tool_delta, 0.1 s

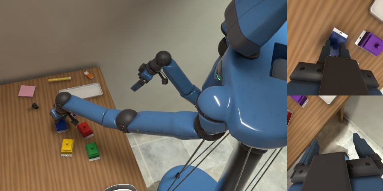R 70 1328 1283, -47 87 16, 32 0 95, 94. L -302 1448 1117, -21 94 26, 78 0 63, 26. Camera 1497, 6 74 67, 100 -7 0

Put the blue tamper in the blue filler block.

R500500500 L500500491
